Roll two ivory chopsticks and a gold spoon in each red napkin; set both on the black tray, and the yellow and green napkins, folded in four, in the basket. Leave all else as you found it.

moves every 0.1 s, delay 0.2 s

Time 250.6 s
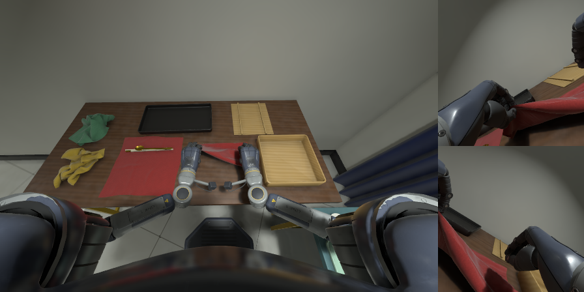C558 R526648339490569572500428569000t515543624i521553626m504551625r487551622l473553609e600617248 L478648339510569572500572431000t515457622i521444624m504445624r487440621l472446609e404619248 E500557

R501499500495500500500t501502499i499498499m500500499r500502500l500502500 L500508493493500500500e496497504
R501499500493500500500t500499500i499500500m500502500r500503500l500503500 L500511492490500500500e494495510
R500499500492500500500t500491500i500508500m500509500r500509500l500508500 L500512492489500500500e495496508
R500499500491500500500t500496500i500502500m500503500r500503500l500504500 L500512492489500500500
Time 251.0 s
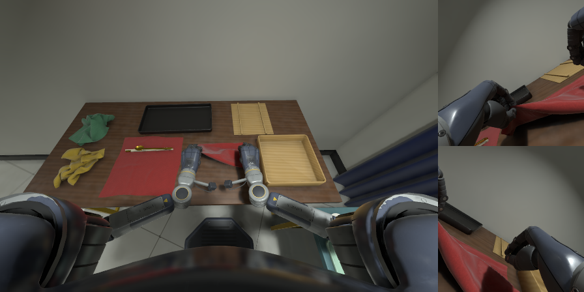C558 R527648339490573568500432573000t515543624i521553626m504552625r487552622l473554609e600617248 L478652337510575566500566425000t515457622i521444624m504445624r487440621l472446609e403618248 E500557

R500498500489500500500t500489500i500509500m500509500r500509500l500507500 L500511493490500500500
R501498500489500500500t500497500i500502500m500502500r500503500l499503500 L500510494491500500500
R501498500489500500500t500491500i500509500m500509500r500509500l500508500 L500509494492500500500
R501498500490500500500t500498500i500502500m500502500r500502500l500503500 L500509495492500500500
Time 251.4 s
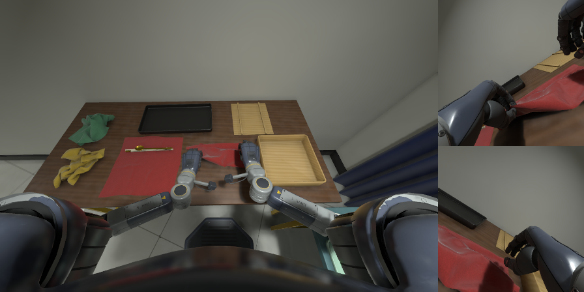C558 R527648339490582556500444583011t515534624i521560626m504560625r487560622l473561609e600618248 L478657334510584553500553415000t515457622i521444624m504445624r487440621l472446609e402617250 E500557

R500499500491500500500t500492500i500507500m500507500r500507500l500508500 L500509496492500500500
R500499500492500500500t500498500i500502500m500502500r500502500l500503500 L501508496493500500500
R500499499494500500500t500495500i500505500m500505500r500505500l500506500 L501506496495500500500
R500499499496500500500l500503500 L500504497497500500500
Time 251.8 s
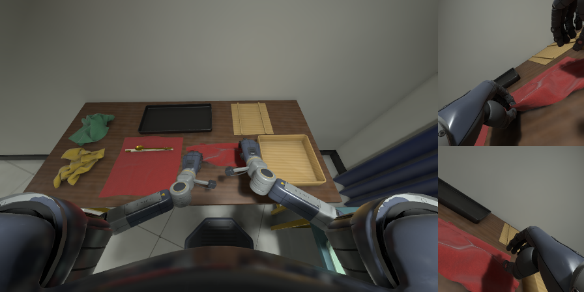C558 R527648339490590543500456590024t515528624i521566626m504566625r487567622l473569609e600618251 L478662331510590543500543410000t515457622i521444624m504445624r487440621l472446609e402617251 E500557

hold
hold
hold
hold
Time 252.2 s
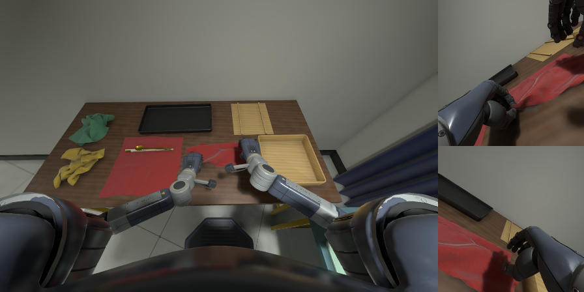C558 R527648339490592539500461592031t514524624i521570626m504570625r487570622l473572609e599618253 L478663331510592539500539408000t515457622i521444624m504445624r487440621l472446609e402617251 E500557

Lt500502500i499499500m500497501r500498500l500496501
Lt500511502i500492501m500490501r500494501l500491501
Lt500517502i500487501m500486501r500491501l499486500
Lt500516502i500488501m500489501r500492500l500491499
Lt500509501l501492499
Li500498500m500498500l501494500
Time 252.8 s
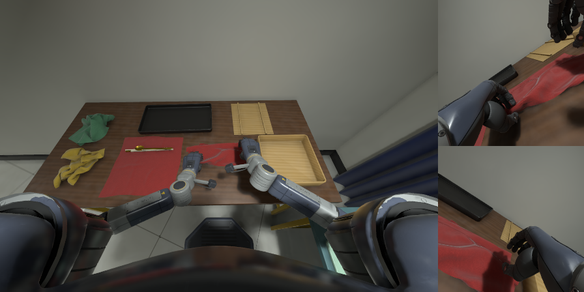C558 R527648339490592539500461592031t514524624i521570626m504570625r487570622l473572609e599618253 L478663331510591539500539408021t515470624i521434625m504434625r487432622l472434610e402617251 E500557

Ll500496500
hold
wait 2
R500499500499500500500t501499500m500501500r501501500l500501500 L500493498499500500500t500502500i500498500m500498500r500498500l500498500
R500499501498500500500t501497500i500502500m500502500r501502500l500502500 L499487498498500500500t500504500i500496500m500496500r500497500l500496500
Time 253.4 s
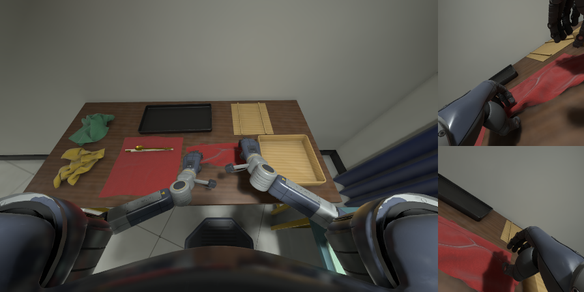C558 R527648339490592539500461592031t514524624i521570626m504570625r487570622l473572609e599618253 L478663331510591539500539408031t515476625i521430625m504430625r487429621l472428609e402617251 E500557

R500499503496500500500r500502500 L499483498497501501500t500505500i500495500m500495500r500496500l500495500
R501499505493500500500t500497500i500503500m500503500r500503500l500503500 L498481499496500501500t500503500i500497500m500497500l500497500
R501499506492500500500 L498483503494500500500t500503500i500497500m500497500r500497500l500497500
R501499507491500500500t500497500i500503500m500503500r500503500l500503500 L498487508493500500500t500503500i500497500m500497500r500497500l500497500
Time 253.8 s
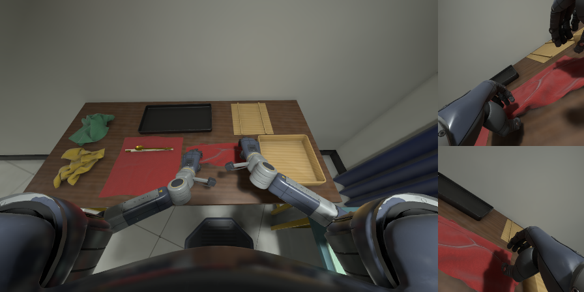C558 R527648340490593536500464593035t515522624i521571626m504571625r488572622l473574609e599618254 L478659330510593536499537407038t515480625i521427625m504426625r487426621l472424609e401617252 E500557

R501499508490500500500t500497500l500503500 L497489514492500500500t500503500
R501499508490500500500t500497500i500503500m500503500r500503500 L497490518490500500500t500503500i500498500m500498500r500498500l500498500
R501499508490500500500t500497500i500503500l500503500 L497491521489500500500
R501499507490500500500t500497500i500503500m500503500r500503500 L498492522489500500500i500498500m500499500r500498500l500498500
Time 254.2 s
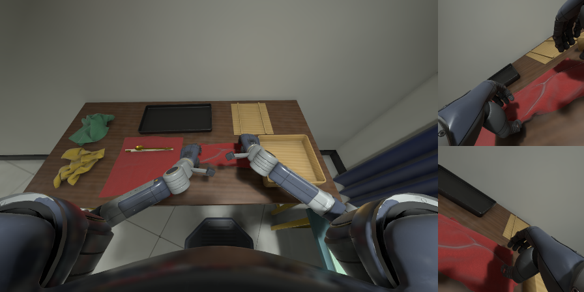C558 R528648343490597522500478598041t515519624i521575626m504575625r488575622l473577609e597618260 L477653333510596526500527404045t515483625i521423625m504423625r487423621l472420609e403617255 E500557

R500499506492500500500t500497500l499502500 L498493521489500500500i500499500m500499500
R500499505493500500500i500502500m500502500r500502500l499502500 L498493519491500500500
R501499503495500500500 L498494515494500500500
R500499502497500500500l500501500 L499496509496499500500
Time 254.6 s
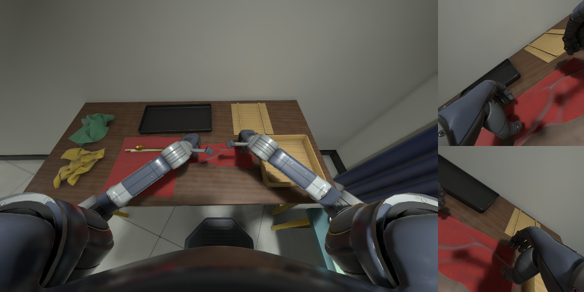C558 R528648345490599508500492600048t515516624i521578626m504578625r488578622l473580609e595617269 L476650342510599509499509400049t515485625i521421625m504421625r487421621l472418609e407618266 E500557

L499498504
hold
L500499499500500499500
hold
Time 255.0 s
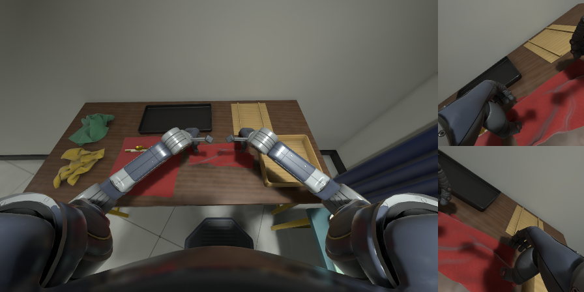C558 R528648346490599502500498600050t515515624i521579626m504579625r488579622l472582609e595615272 L475648346510600502500502400049t515485625i521421625m504421625r487420621l472418609e408615273 E500557

hold
R501502502l500499500 L497502501500500501500l500501500
R502505505500500499500t500501500i500498500r500498500l500498500 L495505502t500498500r500502500l500502500
R504508509t500506499i500496499m500498499 L493508504500500501500t500494499i500503500m500502500
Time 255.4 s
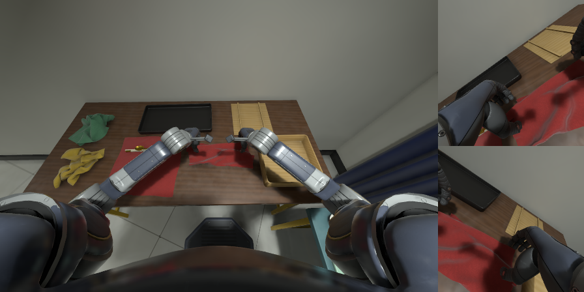C558 R528648347490599502500498600050t515515624i521579626m504579625r488579622l472582609e595615272 L475648347510599502500502400049t515485625i521421625m504421625r487420621l472418609e408615273 E500557

R505511512500500498500t500503500m500496500r500497500l500498500 L490511506500500501500t500497500m500503500r500503500l500503500
R505514515t500503500m500499500l500498500 L488514507500500502500t500497500m500501500
R505515516500500498500i500499500m500498500r500497500l500498500 L487515507500500502500t500499500i500503500m500503500r500503500l500503500
R505515516500500498500t500502500m500499500r500498500l500498500 L488516507500500502500t500497500i500502500m500501500
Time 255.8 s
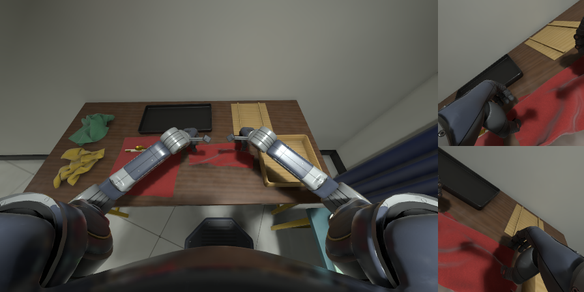C558 R529652351492600502500498600043t515518624i521576625m504577625r488577622l472580609e594615274 L472652349509600501500501400043t515481624i521423625m504423625r487423621l472421609e407615272 E500557

R505515514t500506499i500497500m500498500r500498500l500498500 L489515506500500502500t500499500i500502500m500503500
R504514510500500499500t500501500i500500501m499500500l500498500 L491513505t500497500i500502500m500501500
R503511506t500504500i500498500m500498500 L494512503t500501500i500501500m500501500
R501509503t500498501i500500501 L498510500
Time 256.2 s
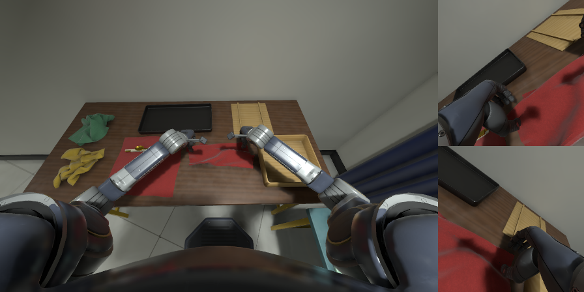C558 R532659358494600501500499600039t515521624i521574625m504575625r488575622l473577609e593614277 L467659352506600501500501400039t515479624i521426625m504425625r487425621l472423609e407616270 E500557

R501508500i500499500 L500508499
R500508499i500501500 L500507499
R500508499 L500507499
R500506499 L500507499
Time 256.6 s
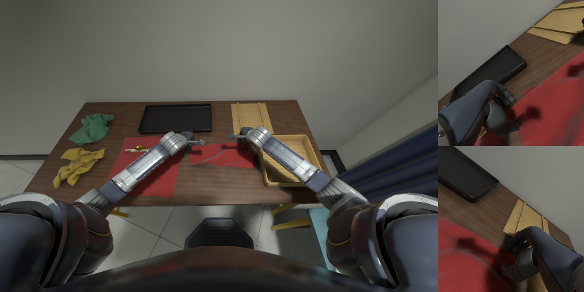C558 R532663360495600501500499600037t515522624i521573626m504574625r488574622l473576609e592615277 L465663353505600501500501400038t515480624i521427625m504426625r487425621l472423609e407617269 E500557

R500505499 L500506499
R501504499 L500503499
R500503498 L500503499
R500503499t500499500
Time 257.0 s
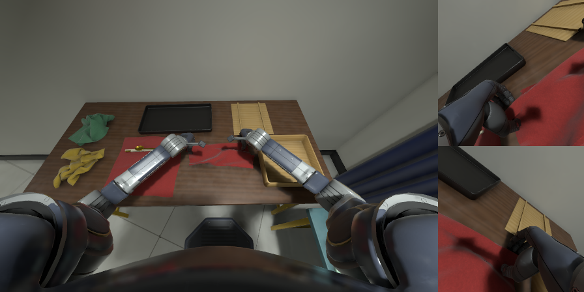C558 R532666360495600501500499600038t515521625i521574626m504573625r488574622l473576609e591616276 L465666353505600501500501400039t515480624i521427625m504426625r487425621l472423609e408617268 E500557

hold
Rt500498500
hold
Rt500501500i500497500m500498500r500498500l500497500 L500503499t500497500i500502500m500503500r500503500l500503500
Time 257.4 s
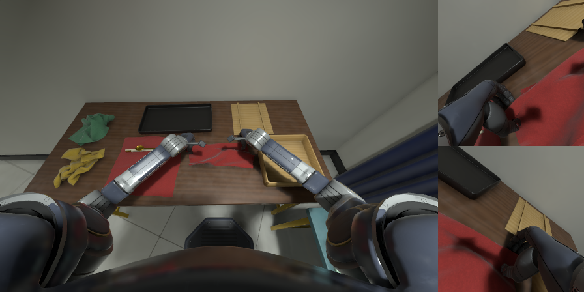C558 R532666360495600501500499600038t515521624i521574626m504573625r488574622l473576609e591616277 L465666354505600501500501400038t515480624i521427625m504426625r487425621l472423609e408617269 E500557

Rt500504500m500499500r500494500l500494500 Lt500496500m500501500r500506500l500506500
Rt501509499i500495499m500498500 Lt501492499i500504500m500502500r500506500l500506500
Rt501511498i500495499m500498499r500496500l500496500 Lt501489498i500505499m500502499r500504500l501504500
Rt501510498i500495499m500497499r500497500l500497500 Lt501493499i500503499r500503500l501503500
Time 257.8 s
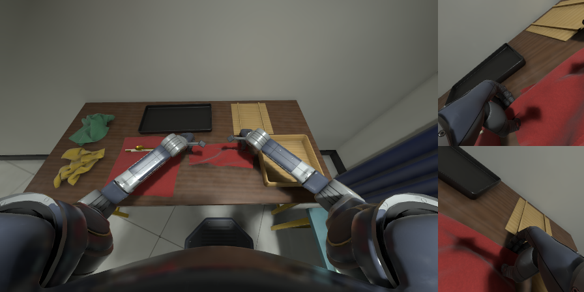C558 R532666360495600501500499600035t515522624i521571626m504572625r488570622l473572609e591616277 L465666354505600501500501400036t515479624i521429625m504428625r487430621l472428609e408617269 E500557

Rm500497500l500497500 L500503499t500494499i500503499m500503500r500503500l500503500
Rt500503500i500498500r500498500 Li500502500
Rt500502500i500498500m500497501r500498500l500498500 Li500502500m500502500
Rt500502500i500498500m500497500r500498500l500498500 Lt500497500i500502500m500503500r500502500l500502500
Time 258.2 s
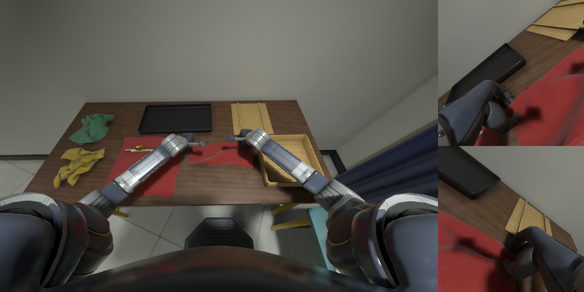C558 R532667360495600502500498600021t516532622i521566624m504570624r488566622l473568609e591616276 L465667354505600501499502400023t516470623i521434624m504430624r487434621l472432609e408618268 E500557

Rt500501500r500497500l500498500 Li500502500
Rt500501500i500498500m500497500l500498500 Lt500498500i500502500m500503500
Rt500502500r500498500l500498500 Lt500498500i500502500m500503501r500502500l500502500
Rt500503499i500498499m500497500 Lt500498500i500502500
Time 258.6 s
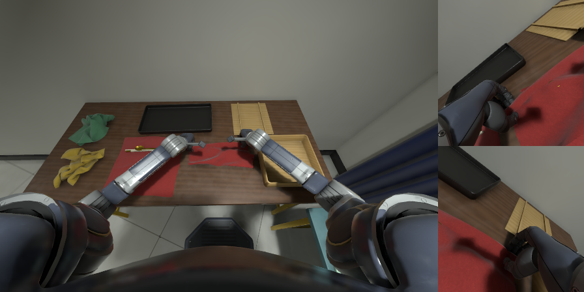C558 R532667360495600502500498600017t516534622i521564624m504568624r488563622l473566609e591616276 L465667354505600502499502400017t516466622i521436624m504432624r487436621l472434609e408618268 E500557

Ri500498499r500498500l500498500 Lt500497500i500502500m500503501r500502500l500502500
Rt500502500i500498500m500498500 Li500502500m500503500r500502500l500502500
Lt500497500i500503500m500503500r500503500l500502500
Rm500498500 Lm500503500l500502500
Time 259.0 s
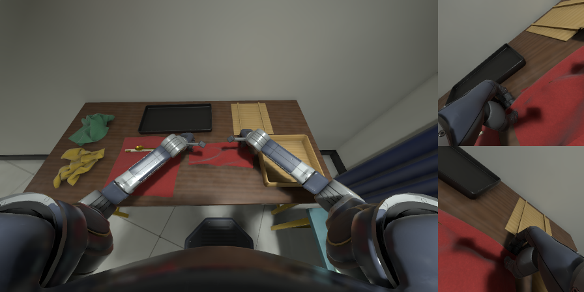C558 R532667360495600502500498600012t516537622i521561624m504565624r488561622l473563609e591616276 L465667354505600502499502400012t516464622i521438624m504434625r487438621l472436609e408618268 E500557

Rt500502500i500499500r500499500l500499500 Lt500498499i500503499m500503500r500502500l500502500
Ri500498500m500498501r500498500l500498500 Lt500498499m500503500r500502500l501503500
Rt500502500
Rt499502499m500498500l500498500 Lt500499500i500501500
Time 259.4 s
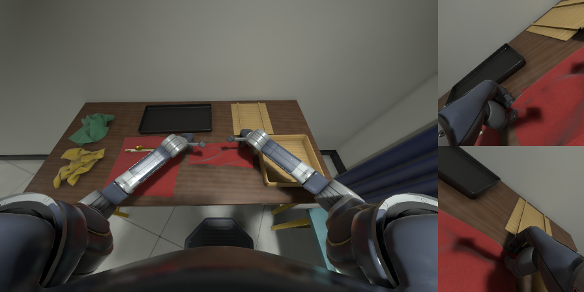C558 R532667360495600502500498600009t516538622i521560624m504563624r488560622l473562609e591616276 L465667354505600502499502400006t516461622i521442624m504437624r487441621l472439609e408618268 E500557

Ri500498500m500497500r500498500
Rt500502500l500498500
Rt500501500 Lt500499500m500501501r500501500
Rt500502500i500498499r500499500 Li500501500
Rm500498500r500499500l499499500 Lt500499500m500502500l500501500
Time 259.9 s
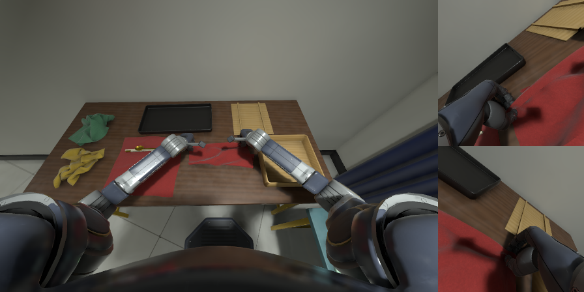C558 R532667360495600502500498600004t516541622i521558624m504561624r488557622l473559609e591616276 L465667354505600502499502400004t516460622i521443624m504439624r487442621l473441609e408618268 E500557

Lt500499500m500502500r500501500
Rr500499500l500499500 Li500501500
Ri500499500 Lt500499500l500501500
Lr500501500
Rt500502499 Lt500498500i500501500m500501501
R500499498r500499500 L500500498i500502500
R500496497t500502500 L500497497m500502501r500501500l500501500
R500490496e504496503 L500493497t500497499i500503499r500502500l500502500e497496504
R500485496i500498500m500499500l500499500 L500488497m500503499
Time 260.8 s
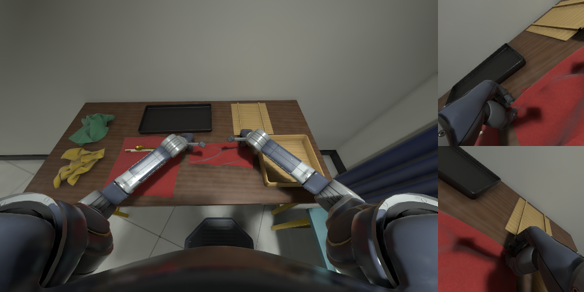C558 R532667360495600501500499600000t516542622i521556624m504559624r488555622l473558609e591616276 L465667354505600502499502400001t516459622i521444624m504441624r487445621l473443609e408618268 E500557

R500482495t500502499 L500486496m500502499
R500482493m500499500r500499500l500499500 L500485496l500501500
R500482490t500503499i500497499m500499500l500499500 L500484494t500496499
R500481488 L500484491
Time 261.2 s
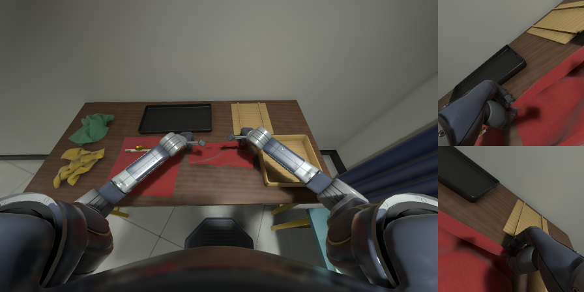C558 R532661358495600501500499600000t516542622i521556624m504558624r488555622l473557609e592615276 L465663352505600501500501400000t516459622i521444624m504443624r487447621l473445609e407616268 E500557

R500479483 L500484487
R500478477e506498495 L500483483r500501500
R500479473m500499500l500499500e507498493 L500483481i499504500
R500480471 L500485479e494497493
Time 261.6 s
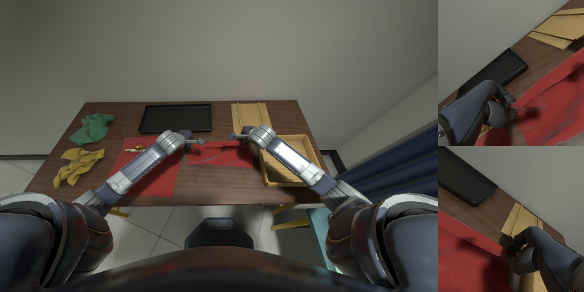C558 R532653353495600502500498600000t515543622i521556624m504557624r488554622l473556609e594615274 L465656349505600501500501400000t516459623i521444624m504443624r487447621l473445609e405616267 E500557

R499484471r500499500 L500488478i500504499m500502500
R499489472 L500491479t500495499r500501500l500501500
R499495471 L500496478i500504498
R500499471 L500499477m500502499l500501500
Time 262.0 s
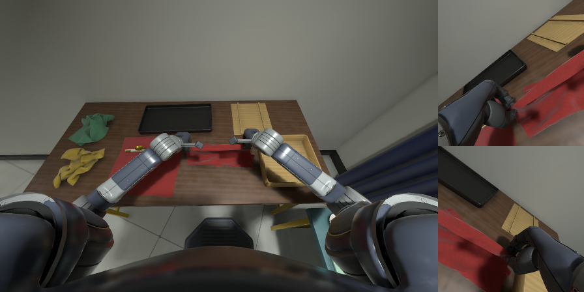C558 R532644341495600502500498600000t515543622i521556624m504556624r488554622l473555609e597615269 L465649340505600502500502400000t516459623i521445625m504443624r487448621l473445609e403615263 E500557

R500502469500500500500e506502481 L500501475t500494498i499505499m500503499r500501500l500501500
R500504467e509499480 L500502474501500501500
R500505467501500499500e510496480 L500503473l500501500
R499505468502500500500 L500503473501500500500i500506498r500501500l500501500
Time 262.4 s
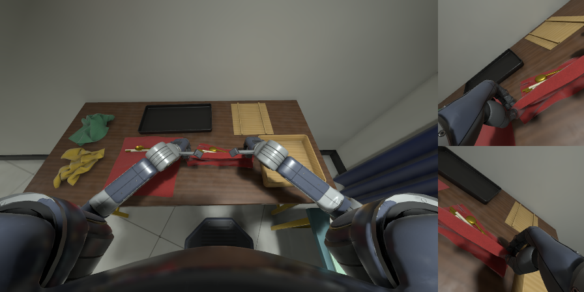C558 R532643329495600502500498600000t515543622i521556624m504556624r488553622l473555609e599617261 L465648331505600502500502400000t515458623i521444625m504444625r487449621l472446609e402616256 E500557

R500504470 L500503475502500500500t501493498
R500504473501500500500 L500503477
R499504480 L500502483
R500503487 L500501489500500500500m500503499l500501500
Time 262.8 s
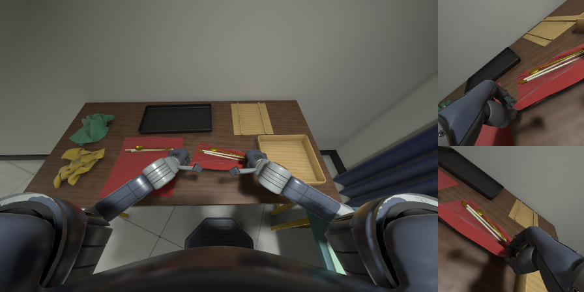C558 R532646316495600504500496600000t515543622i521556624m504556624r488553622l473555609e604614253 L465650320505600504500504400000t515459623i521445625m504445625r487450621l472448609e398614248 E500557

R500501492 L500501493
Lr500501500
hold
hold
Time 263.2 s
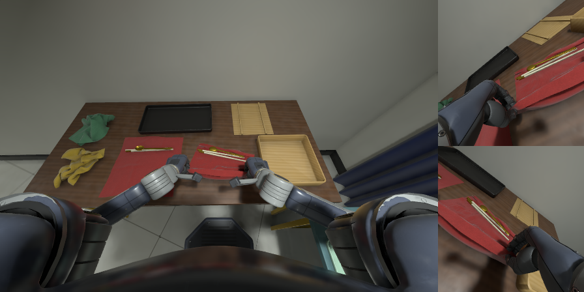C558 R532647309495600505500495600000t515543622i521556624m504556624r488553622l473555609e606612251 L465651315505600505500505400000t515459624i521445625m504445625r487450621l472448609e395612245 E500557

hold
hold
hold
R500502495498500500500 L500501495499500500500
R499505490496500500500 L499502489496500500500
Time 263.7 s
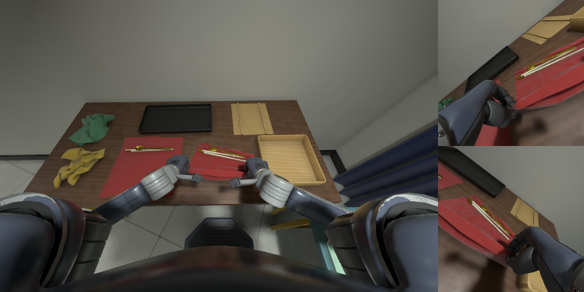C558 R532647309495600505500495600000t515543622i521556624m504556624r488553622l473555609e606612251 L465651314505600505500505400000t515459624i521445625m504445625r487451621l472449609e395611245 E500557

R498508485494500500500 L498504483493500500500
R498510481492500500500 L498506479492500500500
R498511480491500500500 L498507478491500500500e491491503
R498511481491500500500 L498507479491500500500e487488508
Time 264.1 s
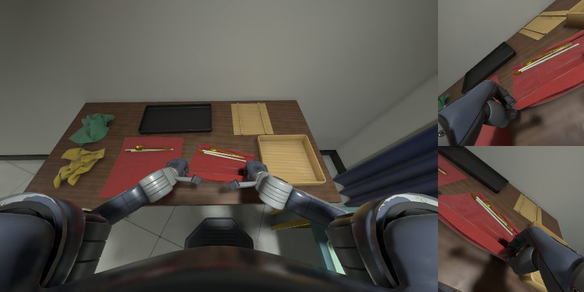C558 R531650304495600498500502600000t515543622i521556624m504556624r488553622l473555609e606612251 L464652309505600497500497400000t515459624i521445625m504445625r487451621l472449609e394611244 E500557

R498511484493500500500 L498507482493500500500e491490506
R498510486494500500500 L499506485494500500500
R498509487494500500500 L499506486494500500500
R499508487495500500500 L499506487495500500500
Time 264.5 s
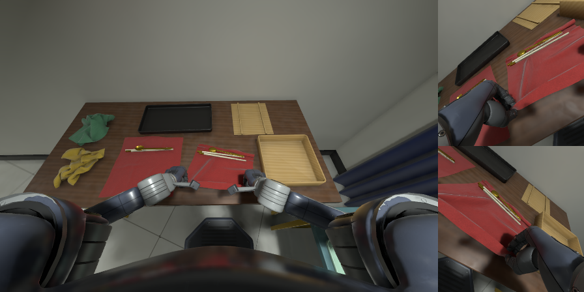C558 R530654297495599486500514599000t515543622i521556624m504556624r488553622l473555609e606612250 L464655300505599486500486401000t515459624i521445625m504445625r487451621l472449609e391606246 E500557

R499508490496500500500 L499507490496500500500
R499508494 L500507494497500500500
R500508498 L500507498500500500500
R501508502502500500500 L500507502502501500500
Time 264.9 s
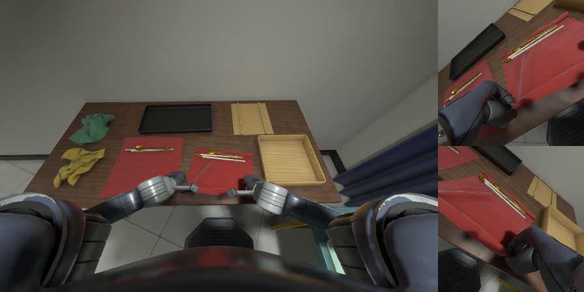C558 R530658292495598479500521598000t515543622i521556624m504556624r488553622l473555609e606612250 L463658296505598479500479402000t515459624i521445625m504446625r487451621l472449609e390605245 E500557

R500507505503500500500 L500507504503500500500
R500506506504500500500 L501507505504500500500
R500505505504500500500 L500506505504500500500
R500504504503500500500 L500503504503500500500
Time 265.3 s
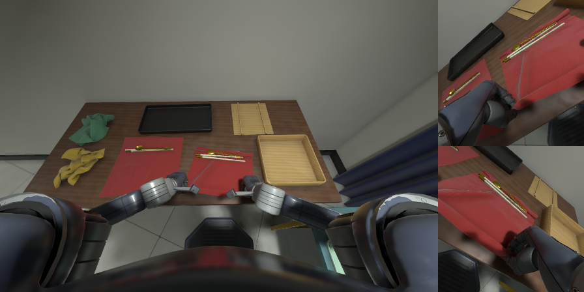C558 R530662294495598482500518598000t515543622i521556624m504556624r488553622l473555609e607612250 L463662297505598482500482402000t515459624i521445625m504446625r487451621l472449609e390605245 E500557

L500501502
R500500500501500500500
hold
hold
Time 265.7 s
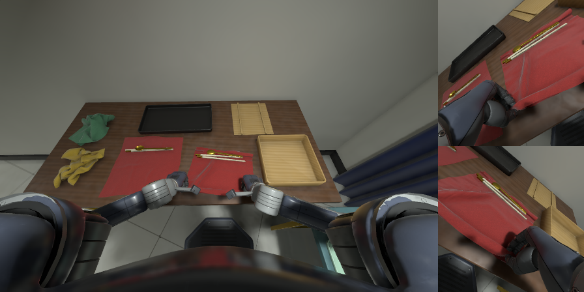C558 R530663295495599485500515599000t515543622i521556624m504556624r488553622l473555609e607611250 L463663299505599485500485401000t515459624i521445625m504446625r487451621l472449609e390606245 E500557

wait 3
Rt500498500i499501500m500503500r499504500l499504500 Lt500499499i500501499m500498500r500495501l499495501
Rt500488502i500508501m500509501r499512500l500507500 Lt500509500i500492500m500490501r500486501l499490501
Rt500482502i500513501m500513501r500516500l500514500 Lt500516501i500486500m500486501r500482501l500483500
Rt500485502i500512501l500510500 Lt500516501i500487500m500488500r501488499
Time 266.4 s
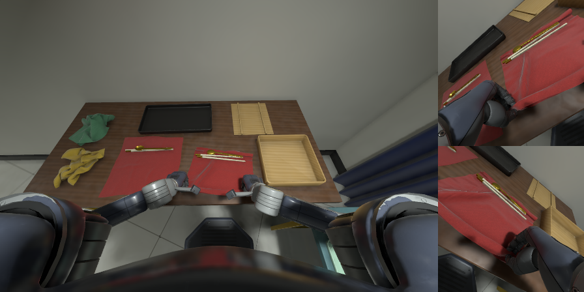C558 R530663295495599485500515599001t515541622i521557624m504558624r487555622l473557609e607611250 L463663299505599485500485401000t515459623i521445625m504444625r487448622l472446610e390606245 E500557

Rr500507500l500509500 Lr500492499l501493499
Ri500502500 Li500497500l501495499
Rr500501500 Lr500497500
Ll500497500
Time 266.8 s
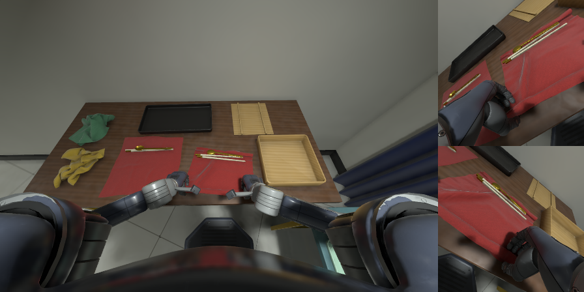C558 R530663295495599485500515599031t515525625i521570626m504570625r487570622l473571610e607611250 L463663299505599485500485401030t515476624i521431625m504430625r487431621l472431609e390606245 E500557

hold
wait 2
R500493499501500500500 L500493500501500500500
R500486500502500500500 L501486500502500500500
R500483501502500500500 L501483501502500500500
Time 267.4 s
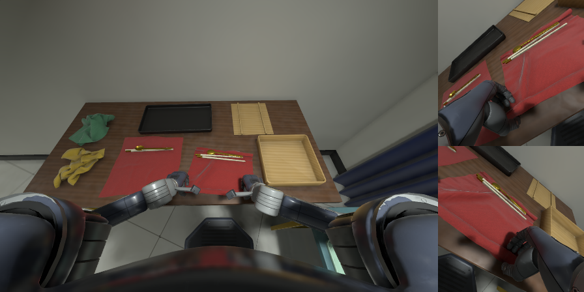C558 R530663295495599485500515599031t515524625i521570625m504570625r487571622l473572610e607611250 L463663299505599485500485401031t515477624i521430625m504430625r488429621l472427609e390606245 E500557

R501483503502500500500 L501483503502500500500
R500486509 L503487509
R500490516 L505492516
R500493525e487512503 L507495526
